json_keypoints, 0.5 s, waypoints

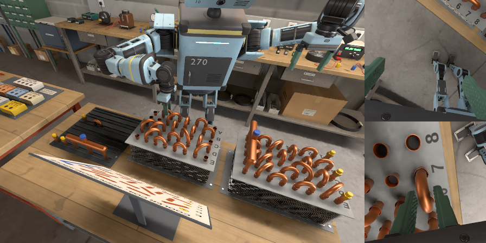R 376 -225 181, -1 1 -100, -93 37 1, 24. L 409 331 440, 0 0 -100, 0 -100 0, 110. Base. Camera 1027 -200 705, -74 6 -67, 4 100 5
{"right": {"points": [377.3, -226.2, 301.4, 396.5, -233.6, 181.1, 355.1, -217.4, 181.7]}, "left": {"points": [409.4, 331.1, 560.1, 409.2, 266.5, 440.0, 409.1, 396.5, 440.3]}, "base": [0.0, 0.0, 0.000]}

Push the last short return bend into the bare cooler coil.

{"right": {"points": [365.4, -286.3, 331.7, 391.7, -296.0, 211.7, 339.1, -275.6, 211.7]}, "left": {"points": [409.3, 331.3, 559.5, 409.4, 266.3, 439.5, 409.2, 396.3, 439.5]}, "base": [-0.1, -0.2, 0.000]}
